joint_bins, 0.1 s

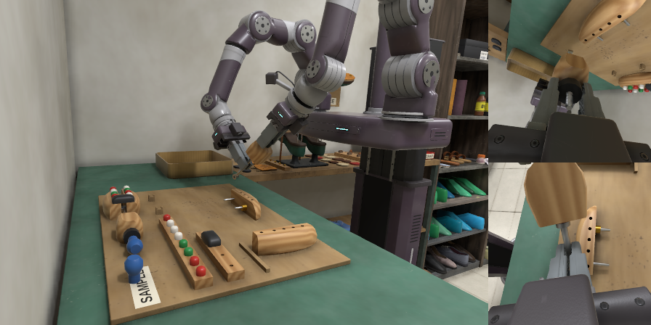R joints 0 28 47 82 58 54 -153, 395 -34 124, -17 69 -71, 97 25 0, 7. L joints 2 17 26 124 90 44 29, 375 46 202, 18 -69 -70, 91 39 -15, 30. Torso joints 790. Base. Camera 778 733 298, -43 -88 -19, -90 44 3

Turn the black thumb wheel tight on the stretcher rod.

128 128 128 128 128 128 128 0 128 123 135 123 124 128 90 0 128 128 128 128
